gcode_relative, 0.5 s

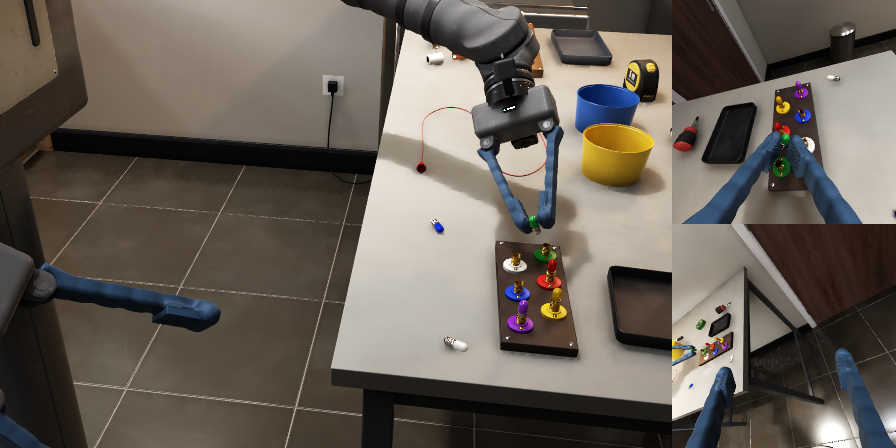R 438 -369 171, 75 28 -60, 1 -91 -42, 124. L 689 113 68, 26 -77 -59, -90 2 -43, 8. Camera 624 -707 547, -18 83 -53, 98 22 1

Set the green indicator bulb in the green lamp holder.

T2 G91 G1 X13.1 Y12.5 Z-9.6 A-7.8 B17.5 C11.8 S6.8
